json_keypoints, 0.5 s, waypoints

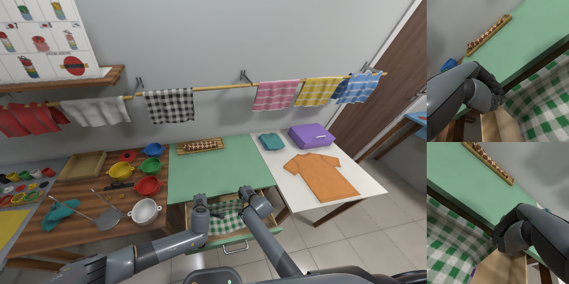R 465 -203 806, 10 2 -99, 99 8 10, 0, tips 17 44 121, 24 55 123, 6 53 122, -14 43 56. L 447 16 803, 9 0 -100, -99 -9 -9, 0, tips 17 -43 122, 24 -55 124, 6 -53 123, -14 -43 56. Base. Head -6 45. Camera 131 -8 1601, 71 -7 -70, -10 -100 0
{"right": {"points": [453.7, -205.7, 925.7, 455.5, -203.8, 805.3, 475.3, -202.3, 807.3], "thumb": [17.0, 44.1, 121.0], "index": [24.2, 54.7, 123.0], "middle": [5.6, 52.7, 122.5], "ring": [-13.5, 42.7, 56.4]}, "left": {"points": [436.0, 16.1, 922.6, 436.9, 15.5, 802.2, 456.7, 17.2, 804.0], "thumb": [16.8, -42.5, 121.5], "index": [24.2, -55.2, 123.9], "middle": [5.6, -52.8, 122.6], "ring": [-13.5, -42.5, 56.3]}, "base": [0.0, 0.0, 0.000], "head": [-0.099, 0.781]}

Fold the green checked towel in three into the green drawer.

{"right": {"points": [429.2, -207.3, 905.8, 430.1, -206.3, 785.4, 449.9, -204.8, 787.2], "thumb": [19.4, 61.6, 112.8], "index": [23.4, 46.4, 119.4], "middle": [5.6, 44.8, 118.5], "ring": [-13.2, 41.4, 57.6]}, "left": {"points": [411.8, 13.7, 902.7, 411.5, 13.0, 782.3, 431.3, 14.7, 783.9], "thumb": [19.8, -61.7, 112.9], "index": [23.3, -43.7, 119.2], "middle": [5.6, -46.0, 119.3], "ring": [-13.4, -42.3, 56.7]}}
